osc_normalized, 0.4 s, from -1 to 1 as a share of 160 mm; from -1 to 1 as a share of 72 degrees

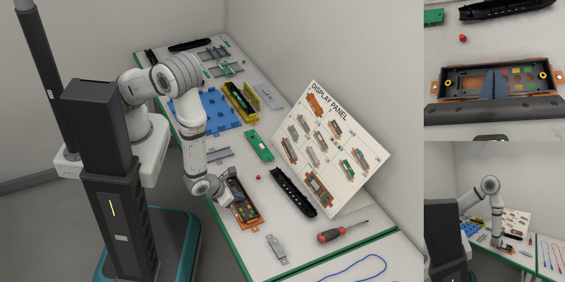R -90 -422 32, 37 -60 -71, -85 -52 -1, 2. Base. Camera -922 -448 1127, 70 11 -70, 15 -99 0

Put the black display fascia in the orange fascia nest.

[0.000, 0.000, 0.000, 0.000, 0.000, 0.000, 0.76, 0.000, 0.000, 0.000]
